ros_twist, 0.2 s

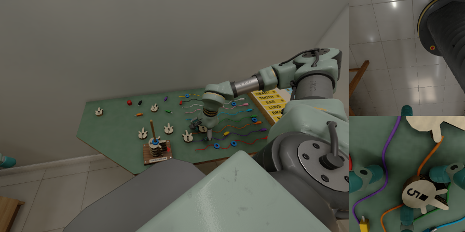R 321 -381 12, 0 0 -100, 88 -48 0, 61, tips 0 -39 142, 33 19 140, -33 19 140. L 348 240 340, 0 0 -100, 0 -100 0, 142, tips 0 82 147, 71 -41 147, -71 -41 147. Base. Head -34 50. Camera 88 -44 598, 53 -36 -77, -56 -83 0

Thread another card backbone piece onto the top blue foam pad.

right_twist: {linear: {x: 0.000, y: -0.003, z: -0.017}, angular: {x: 0.00, y: 0.00, z: 0.00}}
right_gripper: {position: 0.049}
right_thumb: {thumb_x: 0.000, thumb_y: 0.024, thumb_z: -0.019}
right_index: {index_x: 0.006, index_y: 0.002, index_z: 0.019}
right_middle: {middle_x: -0.006, middle_y: 0.004, middle_z: 0.019}
left_twist: {linear: {x: 0.000, y: 0.002, z: 0.000}, angular: {x: 0.00, y: 0.00, z: 0.00}}
left_gripper: {position: 0.142}
left_thumb: {thumb_x: 0.000, thumb_y: 0.000, thumb_z: 0.000}
left_index: {index_x: 0.000, index_y: 0.000, index_z: 0.000}
left_middle: {middle_x: 0.000, middle_y: 0.000, middle_z: 0.000}
cmd_vel: {linear: {x: 0.000, y: 0.000}, angular: {z: 0.00}}
head: {pan: 0.00, tilt: 0.00}
